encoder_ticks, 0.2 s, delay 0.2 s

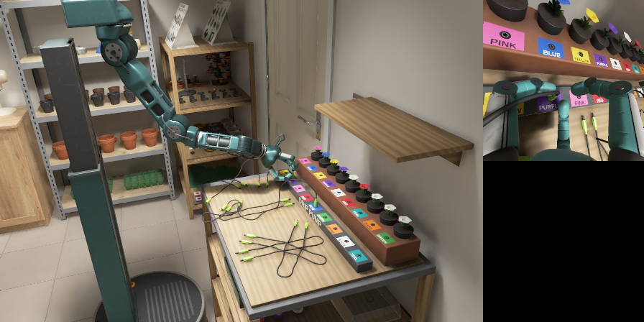R joints 23 24 57 56 -41 41, 663 -198 84, 70 -43 -57, -48 -88 7, 26, tips 0 -22 137, 19 11 136, -18 10 136. Torso joints 813. Base. Camera 75 -1482 808, 25 87 -43, 95 -30 -5
2305,2316,2695,2689,1587,2518,26,0,-22,137,19,11,136,-18,10,136,813,0,0,2048

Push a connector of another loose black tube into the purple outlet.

2305,2312,2698,2687,1585,2522,28,0,-24,136,19,11,137,-18,10,136,812,0,0,2048
